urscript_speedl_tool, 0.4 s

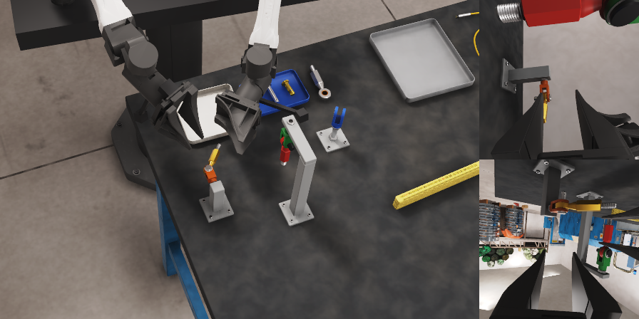R -36 1304 891, 72 31 -62, 65 2 76, 35. L 68 1346 912, -43 -3 -90, 1 -100 3, 42. Camera 1452, 4 84 54, 100 -5 0

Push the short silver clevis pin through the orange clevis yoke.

speedl(in_tool([-0.016, 0.003, -0.059, -0.01, 0.01, 0.00]), a=5) # right
rq_move(136) # right
speedl(in_tool([0.006, 0.001, -0.076, 0.02, 0.01, -0.02]), a=5) # left
rq_move(113) # left
